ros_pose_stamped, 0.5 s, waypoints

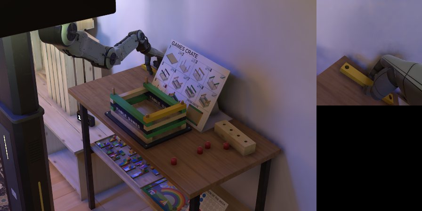R 792 342 20, 0 0 -100, 100 -3 0, 8, tips 20 38 148, 21 76 150, 8 53 84, -13 48 75. Base. Camera -665 -1613 1289, 52 68 -52, 80 -60 0
pose: {position: {x: 0.7923, y: 0.3419, z: 0.0203}, orientation: {x: 0.717, y: 0.697, z: -0.002, w: 0.000}}
gripper: {position: 0.0079}
thumb: {thumb_x: 0.0196, thumb_y: 0.0377, thumb_z: 0.1483}
index: {index_x: 0.0207, index_y: 0.0765, index_z: 0.1496}
middle: {middle_x: 0.0081, middle_y: 0.0528, middle_z: 0.0839}
ring: {ring_x: -0.0133, ring_y: 0.0484, ring_z: 0.0748}
base: {forward: 0.0000, left: 0.0000, turn_left: 0.000}

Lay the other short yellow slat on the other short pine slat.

pose: {position: {x: 0.7920, y: 0.3420, z: 0.0278}, orientation: {x: 0.717, y: 0.697, z: -0.002, w: 0.001}}
gripper: {position: 0.0000}
thumb: {thumb_x: 0.0217, thumb_y: 0.0595, thumb_z: 0.1409}
index: {index_x: 0.0243, index_y: 0.0553, index_z: 0.1423}
middle: {middle_x: 0.0082, middle_y: 0.0534, middle_z: 0.0771}
ring: {ring_x: -0.0133, ring_y: 0.0498, ring_z: 0.0693}
